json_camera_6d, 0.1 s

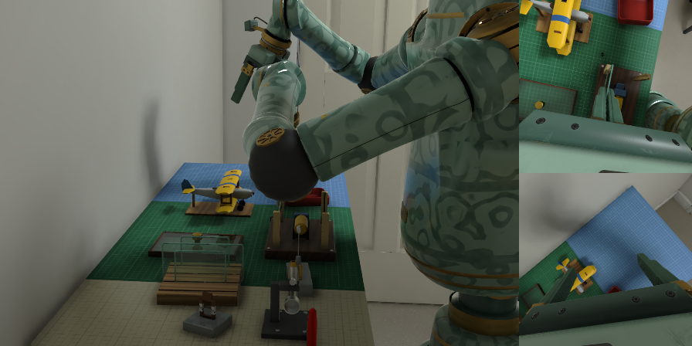R -20 -182 1493, -40 80 44, 51 -20 84, 110. L 39 17 1205, 3 77 63, 100 3 -8, 2. Base. Camera 429, 1 -97 -25
{"right": {"position": [-0.020, -0.182, 1.493], "rotation": [-0.762, -0.560, 0.326, 0.507, -0.203, 0.837], "gripper": 0.110}, "left": {"position": [0.039, 0.017, 1.205], "rotation": [0.085, -0.633, 0.770, 0.996, 0.032, -0.084], "gripper": 0.002}, "base": [0.000, 0.000, 0.000]}

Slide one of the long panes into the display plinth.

{"right": {"position": [-0.020, -0.182, 1.493], "rotation": [-0.762, -0.560, 0.326, 0.507, -0.203, 0.837], "gripper": 0.110}, "left": {"position": [0.038, 0.022, 1.207], "rotation": [0.085, -0.633, 0.770, 0.996, 0.033, -0.083], "gripper": 0.000}, "base": [0.000, 0.000, 0.000]}
